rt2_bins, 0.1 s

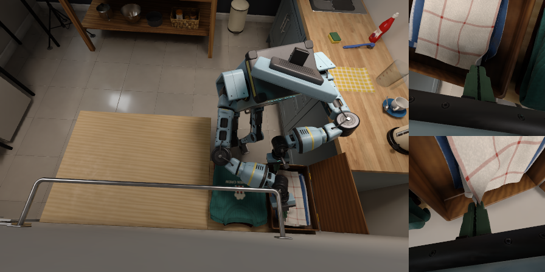R 700 -133 84, 67 11 -73, 12 96 26, 2. L 460 -61 70, 40 11 -91, -25 -94 -22, 2. Base. Camera 609 -578 1131, -39 14 -91, 27 96 4

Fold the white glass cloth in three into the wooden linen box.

0 128 129 129 128 128 128 255 128 129 130 128 128 128 255 128 128 128
